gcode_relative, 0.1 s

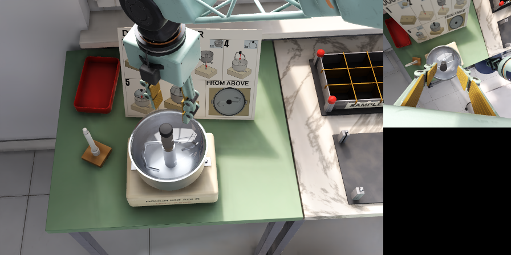R 622 -447 383, -2 0 -100, -84 54 2, 70. Base. Camera 594 63 1206, -1 -48 -88, -100 7 -2

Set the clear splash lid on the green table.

G91 G1 X5.1 Y1.8 Z0.8 A0.3 B0.2 C0.9 S70.3
